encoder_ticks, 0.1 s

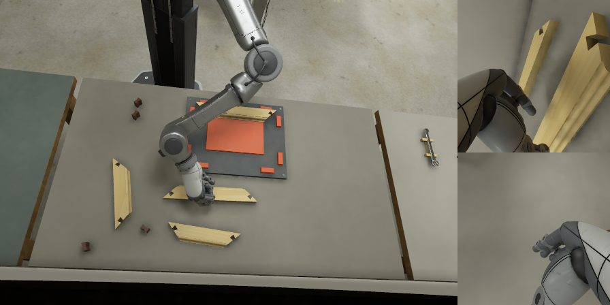R joints 38 23 -35 131 -12 -59 140, 608 -10 558, 44 88 17, 89 -45 2, 104, tips 9 -10 133, 25 112 135, 7 113 135, -11 113 131. L joints 19 61 -48 92 12 -85 58, 525 606 49, -38 54 -75, -87 -49 9, 29, tips 14 -20 134, 16 -82 135, 7 -47 80, -11 -43 71. Torso joints 886. Base. Camera 772 671 955, -40 -9 -91, -49 86 14
2475,2306,1651,3541,1916,1378,3640,104,9,-10,133,25,112,135,7,113,135,-11,113,131,2264,2737,1498,3096,2180,1086,2702,29,14,-20,134,16,-82,135,7,-47,80,-11,-43,71,886,0,0,2048

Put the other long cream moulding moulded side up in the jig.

2475,2306,1651,3540,1916,1378,3640,104,9,-10,133,25,112,135,7,113,135,-11,113,131,2265,2719,1490,3066,2168,1105,2706,29,14,-19,134,16,-82,135,7,-47,80,-11,-44,71,886,0,0,2048
